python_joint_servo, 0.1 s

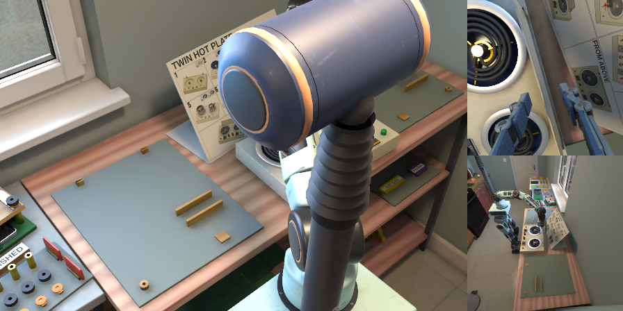R joints 29 70 -42 39 42 78 39, 561 -456 134, 5 0 -100, 100 -5 5, 50. Torso joints 439. Base. Camera -345 502 1085, 58 -47 -67, -64 -77 -1
arm.servo_j([0.499, 1.228, -0.730, 0.677, 0.728, 1.362, 0.675])
arm.gripper.move(0.050)
torso.move(0.439)
base.move(0.000, 0.000, 0.000)

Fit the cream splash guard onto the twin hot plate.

arm.servo_j([0.501, 1.218, -0.731, 0.671, 0.724, 1.375, 0.678])
